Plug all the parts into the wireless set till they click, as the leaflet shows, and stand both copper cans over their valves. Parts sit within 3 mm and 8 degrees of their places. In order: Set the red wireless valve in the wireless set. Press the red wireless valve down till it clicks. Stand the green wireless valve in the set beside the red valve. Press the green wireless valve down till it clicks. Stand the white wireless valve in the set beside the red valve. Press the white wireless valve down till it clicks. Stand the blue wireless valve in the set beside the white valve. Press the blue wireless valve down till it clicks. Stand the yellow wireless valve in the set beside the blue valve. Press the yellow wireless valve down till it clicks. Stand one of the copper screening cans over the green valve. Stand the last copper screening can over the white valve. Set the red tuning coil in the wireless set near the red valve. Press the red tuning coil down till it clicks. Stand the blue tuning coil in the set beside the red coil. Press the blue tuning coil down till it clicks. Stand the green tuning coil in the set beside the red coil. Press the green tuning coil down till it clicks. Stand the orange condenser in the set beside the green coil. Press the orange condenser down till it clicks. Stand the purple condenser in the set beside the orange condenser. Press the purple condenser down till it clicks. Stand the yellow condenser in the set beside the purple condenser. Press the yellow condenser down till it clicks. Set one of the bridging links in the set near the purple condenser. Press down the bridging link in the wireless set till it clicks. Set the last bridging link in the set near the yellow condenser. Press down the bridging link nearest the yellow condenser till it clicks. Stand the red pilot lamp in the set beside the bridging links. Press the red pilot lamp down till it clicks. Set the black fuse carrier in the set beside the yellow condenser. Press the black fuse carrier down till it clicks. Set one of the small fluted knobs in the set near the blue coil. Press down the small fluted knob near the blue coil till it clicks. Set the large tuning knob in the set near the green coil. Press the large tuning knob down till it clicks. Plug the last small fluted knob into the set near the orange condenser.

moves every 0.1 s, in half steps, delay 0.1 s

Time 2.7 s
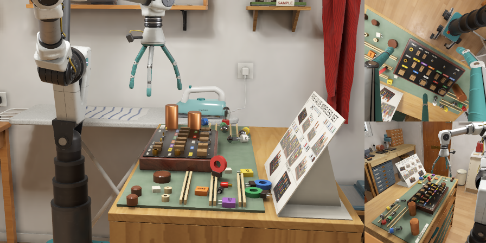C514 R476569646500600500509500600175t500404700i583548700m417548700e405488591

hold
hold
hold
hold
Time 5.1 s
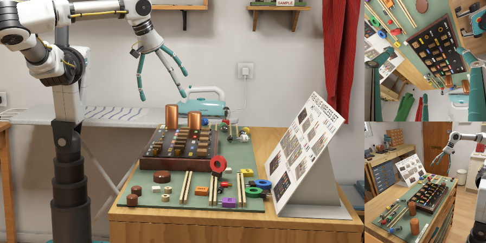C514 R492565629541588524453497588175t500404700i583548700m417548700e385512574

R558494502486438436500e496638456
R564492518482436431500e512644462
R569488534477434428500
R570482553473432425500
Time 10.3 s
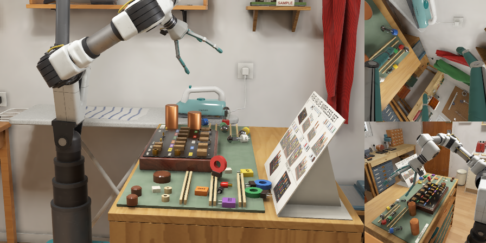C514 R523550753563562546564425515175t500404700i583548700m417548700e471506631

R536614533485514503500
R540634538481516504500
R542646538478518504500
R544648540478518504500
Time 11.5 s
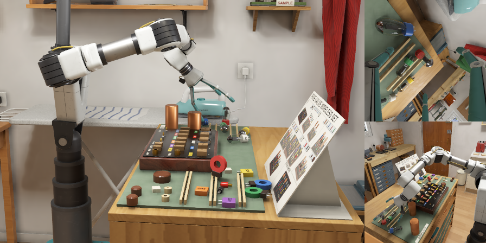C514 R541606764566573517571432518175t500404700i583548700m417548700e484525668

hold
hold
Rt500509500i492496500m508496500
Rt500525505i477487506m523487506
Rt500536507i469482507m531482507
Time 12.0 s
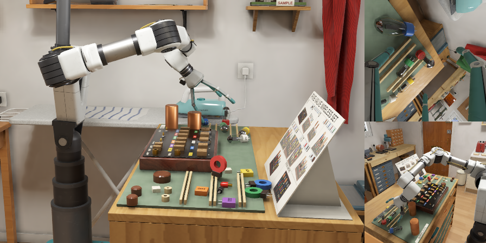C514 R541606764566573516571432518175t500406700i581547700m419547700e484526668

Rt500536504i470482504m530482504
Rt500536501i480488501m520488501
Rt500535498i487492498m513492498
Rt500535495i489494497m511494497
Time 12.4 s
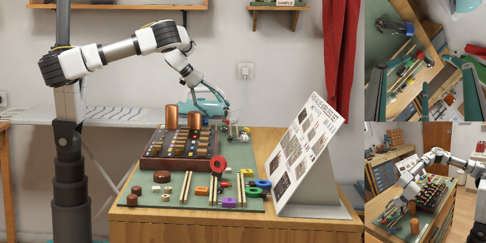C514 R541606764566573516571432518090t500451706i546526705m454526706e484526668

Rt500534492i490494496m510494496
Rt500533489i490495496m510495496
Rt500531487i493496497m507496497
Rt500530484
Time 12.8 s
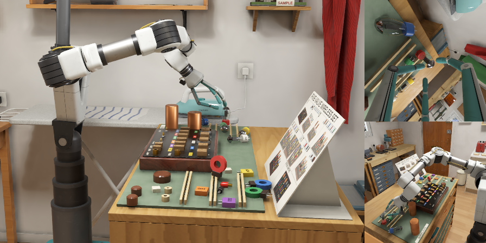C514 R541606764566573516571432518039t500497697i533519701m467519701e484526668

Rt500528482
Rt500526480
Rt500524478
R501502504t500518480
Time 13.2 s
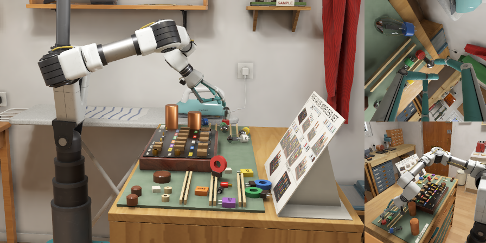C514 R541606764566573516571432518055t500536675i529517700m471517700e484526668

R506506508t500510487
R511516512500498500500
R516526516500494500500
R521536515
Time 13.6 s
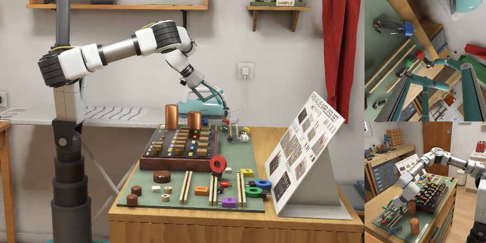C514 R542607765566573516571432518067t500553655i529517700m471517700e484527669

R521542512500496497500
R517540510
R513534508
R508522504500498500500
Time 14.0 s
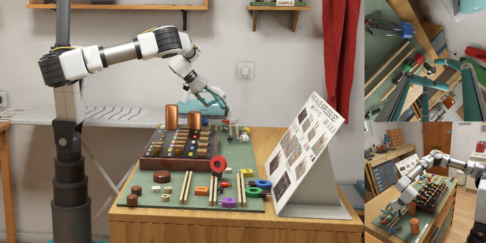C514 R546614767566573518570432520067t500553655i529517700m471517700e485531671

hold
R500506503
hold
hold
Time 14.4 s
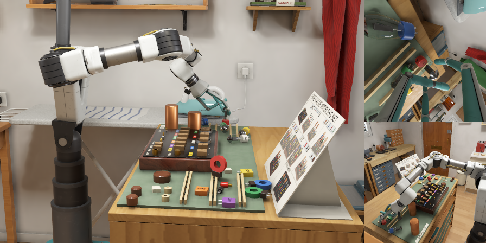C514 R547617767566573519570432521067t500553655i529517700m471517700e485533671

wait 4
R498498501
hold
hold
Ri483490501m517490501
hold
Ri483490500m517490500
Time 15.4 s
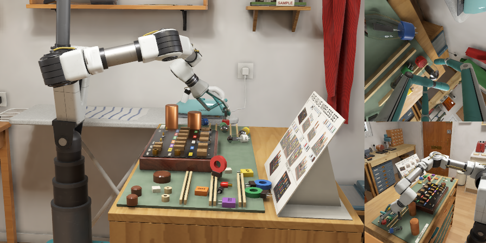C514 R547617767566573519570432521062t500553655i526515700m474515700e486534671

R498498501i479490497m522490497
Ri477490495m524490495
Ri477492495m523492495
Ri477494495
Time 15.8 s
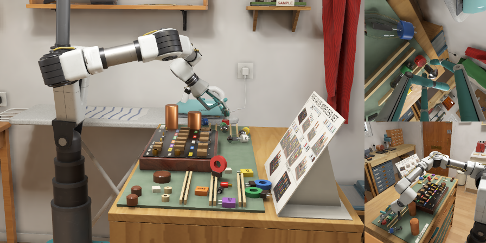C514 R547616767566573519570431520053t500553655i522508704m478509704e485533671

Rm522494495
hold
hold
R498486501
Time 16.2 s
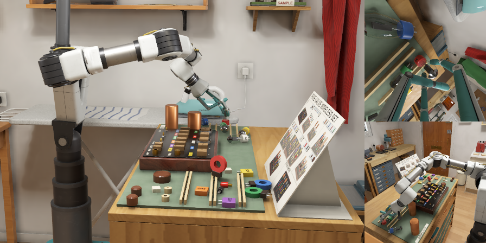C514 R547616767566573519570431520053t500553655i521508704m478509704e485533671

R497466500
R496442498500502500500
R494428492500504500500
R486430471500506500500
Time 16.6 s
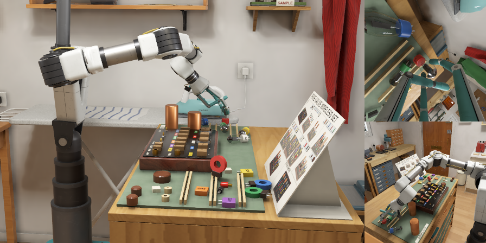C514 R547613767566573519570432520053t500553655i521506704m478507704e485531670

R478442442498508501500
R468452407498512501500
R459458382498516501500e482448407
R453460363501520502500e476446394
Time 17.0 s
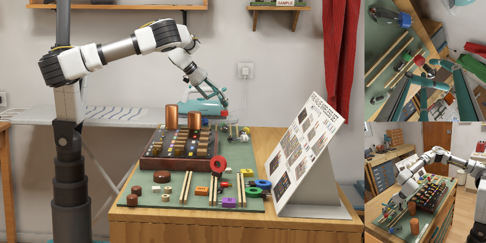C514 R544603759566573516571432518053t500553655i521506704m478507704e483524663

R449464354500524503500e472452392
R447466351500524503500e466458389
R447470348500526503500
R447472348498526501500
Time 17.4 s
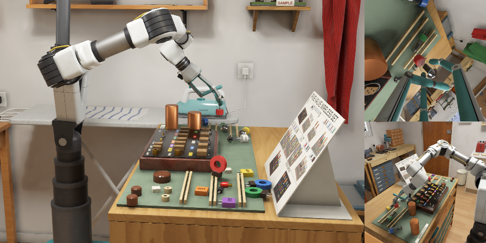C514 R537597736567574509573432509053t500553655i521506704m478507704e479516645

R447474348498526501500
R446476349498526501500
R447478351498524501500
R450484359498522501500e436490391
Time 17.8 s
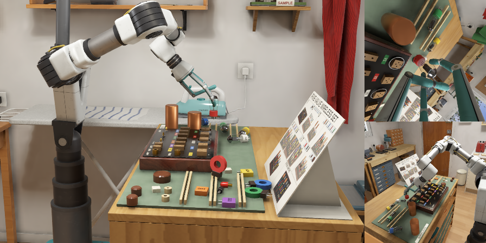C514 R529593710567574500574433498053t500553655i521506704m478507704e471511627

R455490372498518501500
R464504398497514500500
R473516425497510500500
R484532457
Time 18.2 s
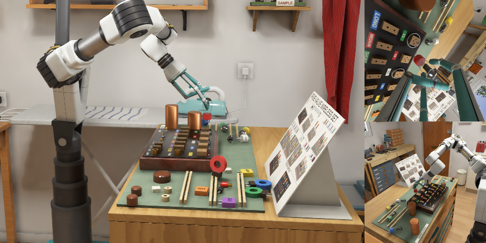C514 R521591688567574492573433491053t500553655i521506704m478507704e461510610

R492540481500504500500
R495534496
R497518502500502500500
hold
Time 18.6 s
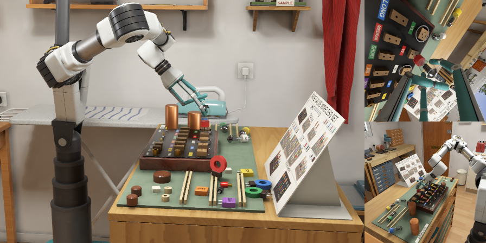C514 R519597682567574490573433489053t500553655i521506704m478507704e461513607

hold
hold
R498498501
R500500500
R500504500500500497500
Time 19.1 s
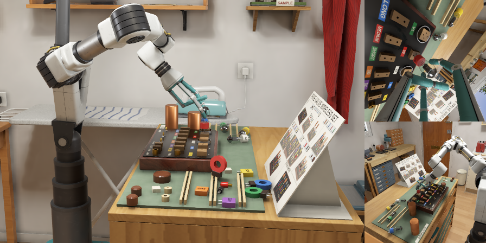C514 R519598682567574490573433489053t500553655i521506704m478507704e461513607

R500506500
R500508503
R500508503
R500508503
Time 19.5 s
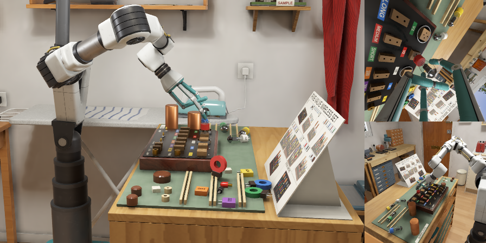C514 R520599682567573490572432488053t500553655i521506704m478507704e461514607

R498506501
R497506502
R497506502
R497506502
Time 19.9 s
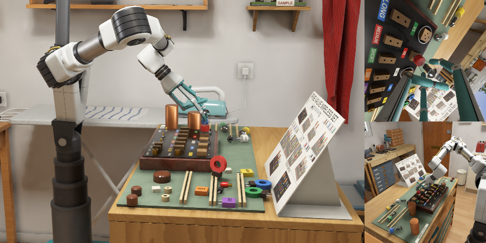C514 R520601682567573490572432488053t500553655i521506704m478506704e462515607

R498506501
R498506501
R498508504
R498508504
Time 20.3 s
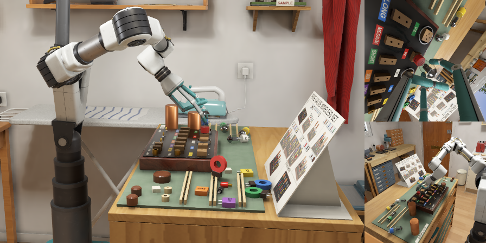C514 R520602681567573490572432488052t500553655i521506704m478506704e463516607

R498508504
R498508501
R500498503
hold
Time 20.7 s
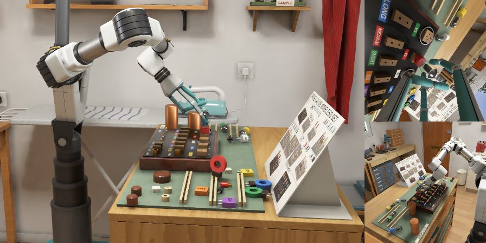C514 R520603682568573490572432488053t500553655i521507704m478507704e463516607

hold
hold
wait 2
Ri509505500m493504500
Ri517510500m487507500
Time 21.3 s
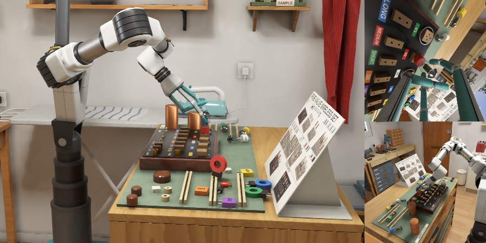C514 R520602682567573490572432488053t500553655i521507704m478507704e463516607

Ri520511499m483510499
Ri511508499m490507499
Ri497501497m502502497
Ri491499497m507500497
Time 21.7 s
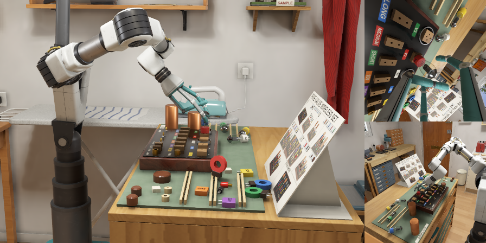C514 R520603682567573490572432488078t500553655i539517704m463516704e463516607

Ri492499497m506500497
Rm503501498
Ri498500499
hold
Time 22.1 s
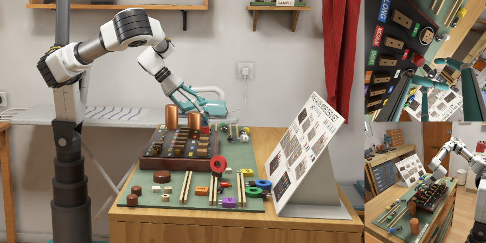C514 R520603682567573490572432488067t500553655i529516700m471516700e463516607

hold
R495482504504500505500
R491466501508500514500
R492448496517500530500
R493440487526500546500
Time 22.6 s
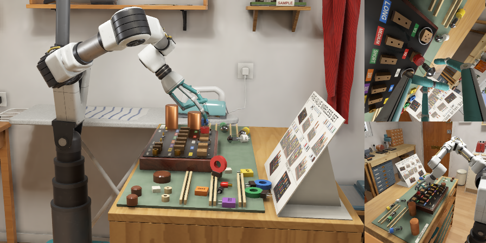C514 R519600682564576492575435487067t500553655i529516700m471517700e462516606

R501434477535502559500
R505438469537502565500
R507446465535500559500
R507460468528500549500
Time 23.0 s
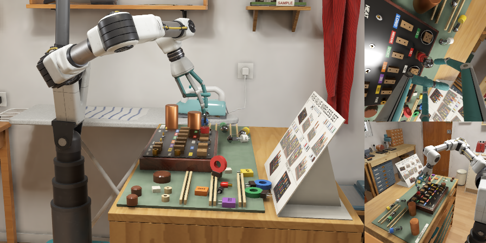C514 R517592678537593506591465477067t500553655i529516700m471517700e454519595

R504486478520500535500
R502508489512500523500
R499516498
R498512501502500506500
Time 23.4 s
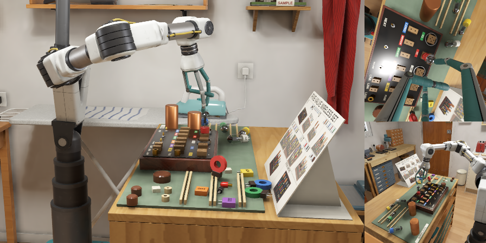C514 R517590675518597517596486474067t500553655i529516700m471517700e453525591

hold
hold
hold
R497506502
R496512501
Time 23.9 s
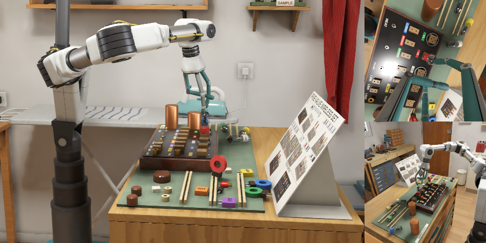C514 R517591675517597517596488474067t500553655i529516700m471517700e453526591

R496514501
R497512500
R497512502e498504497
R497512502e496504495
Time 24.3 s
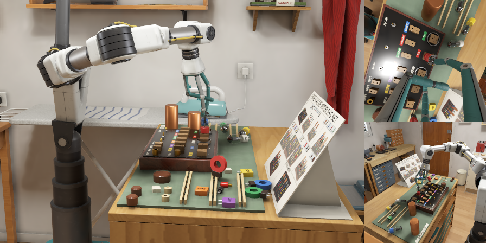C514 R517593675517597517596488474067t500553655i529516700m471517700e453527591

R497512502e496504495
R498516501
R498520501
R498524501i498499502
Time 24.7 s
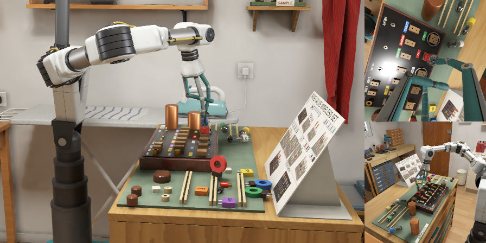C514 R517594675518597518596488474068t500553655i530517699m471517700e453527590

R498526501i496498502
R498528501i493496503
R498526501i490495503
R497524500i485492501
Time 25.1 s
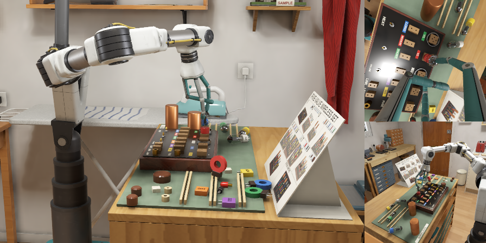C514 R517596675519596519596487474071t500553655i534519700m471517700e452528590

Ri479489499
Ri475486496
Ri471484493
hold
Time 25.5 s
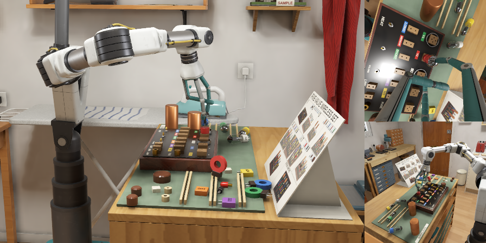C514 R517596676519596520595486474070t500553655i533519701m471517700e452528589

R494510495i472484493
R493492493i472484492
R493464493496504508500
R491428494500508507500i472485492
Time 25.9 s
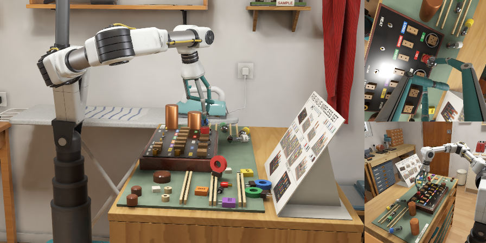C514 R518596676519596519596486474069t500553655i531518700m471517700e452528590

R493406497506514508500e489464505
R497402507510518507500i510506504e490464507
R509424526513522508500i521512506e506472518
R520448552516526508500i521512506
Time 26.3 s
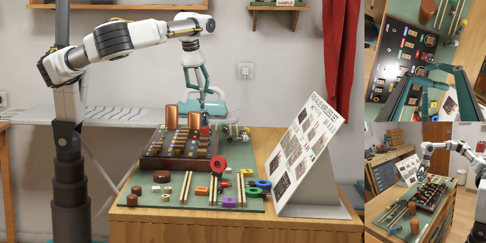C514 R517584675516596521594491467050t500553655i506504694m471517700e451524590

R535468583521534512500i513507503
R551480611526544516500i506503501
R560488632532552521500
R563494642536558526500e568508577
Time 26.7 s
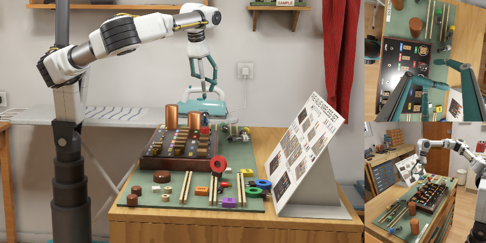C514 R522577686514595528587501451066t500553655i528516700m471517700e457521597

R565498645539560531500
R566504647539562534500
R567512644539562536500
R567524644538560539500
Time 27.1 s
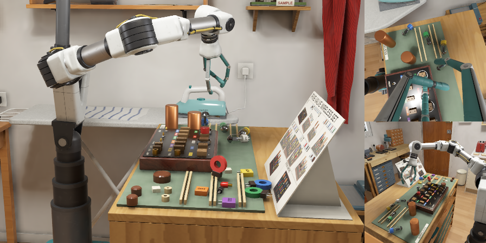C514 R532576710511590543564527428067t500553655i529517700m471517700e469523611

R559540633535556539500e556556578
R549556613531548537500e546562563
R536578580527542535500e532566538
R521598549525536531500e521582509
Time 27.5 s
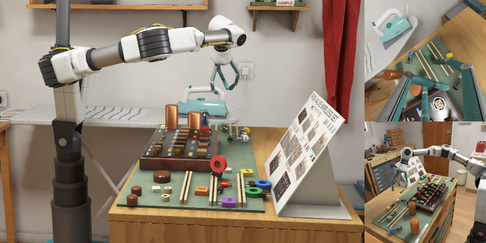C514 R543581732507582557531552421067t500553655i529517700m471517700e478530625

R512616526522534531500e514594492
R503626515520530528500e509600486
R501616514516524523500e505588489
R497594517512516516500
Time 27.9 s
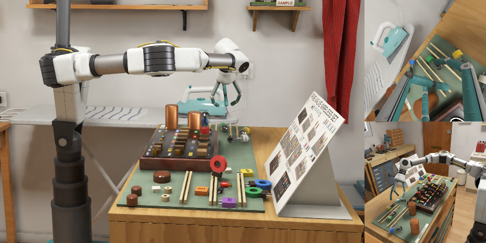C514 R546598739505575566505565425067t500553655i529517700m471517700e481543626

R497562517
R497534512
hold
hold
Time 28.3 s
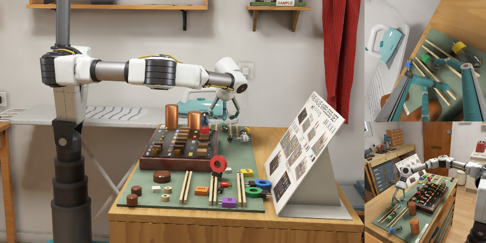C514 R546611741504572569495569428067t500553655i529517700m471517700e482552626

hold
hold
R502506503
R505512506500496500500
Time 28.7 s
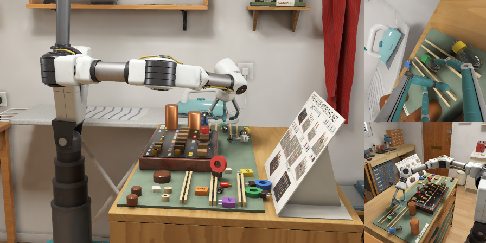C514 R546611742505572569495569428067t500553655i529517700m471517700e482552626

R508524511500492500500
R509534516500488500500
R507540520500490500500
R502542520500492500500
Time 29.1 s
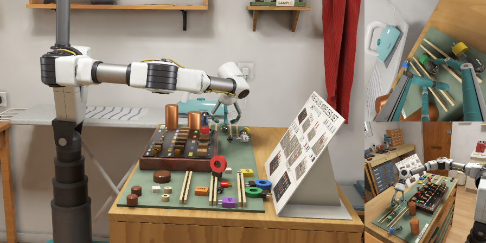C514 R547616743501572569498569428067t500553655i529517700m471517700e483556629

R498536518
R498526514
R497516510
hold
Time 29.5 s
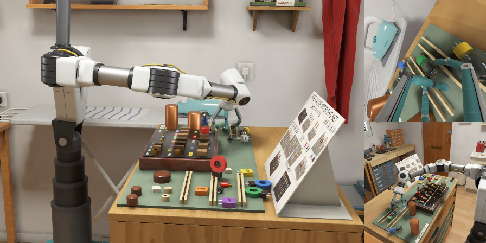C514 R547622746499572569500569428067t500553655i529517700m471517700e484560632

hold
hold
hold
Ri483490501m517490501
Ri484490501
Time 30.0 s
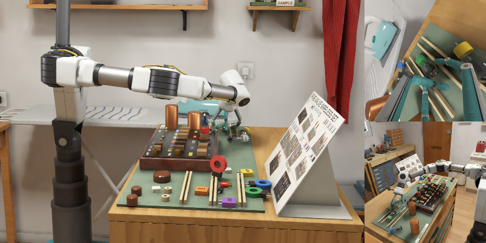C514 R547622746499572569500569428067t500553655i529517700m471516700e484561633

Ri483490500m518490500
Ri478491497m523491496
Ri476492495m524493495
Ri476494495m523495495
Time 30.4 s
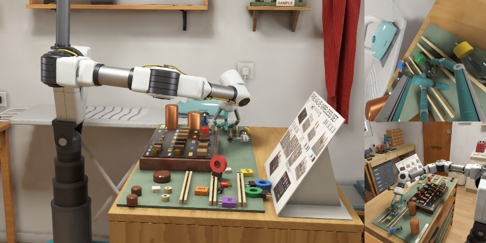C514 R547622746499572569500569428053t500553655i523508704m479506703e484561633

Ri477496495m522498496
hold
Rm522498495
hold
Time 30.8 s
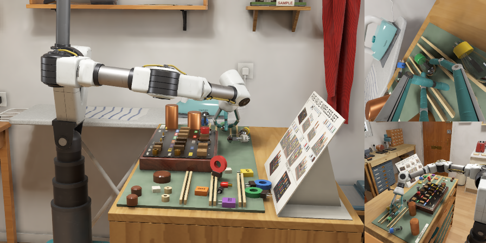C514 R547622746499572569500569428053t500553655i522507704m479506704e484561633

hold
R498478501500504503500
R497458500500510510500
R493438490499526526500
R486428478497542544500
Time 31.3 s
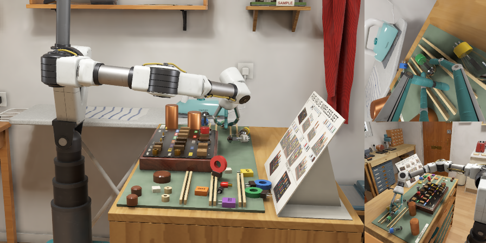C514 R547619746500572569496569428053t500553655i522507704m479506704e484559632

R478428459494560563500e488436467
R472432441495572578500e482432454
R467440430493582586500
R465446427492586592500
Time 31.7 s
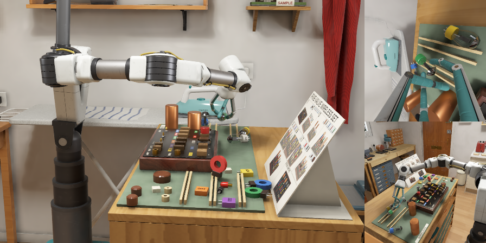C514 R544608739497573568450558436053t500553655i522507704m479506704e483550627

R466452429491588593500
R467456430489590594500
R468458432486590594500
R470460431486590594500
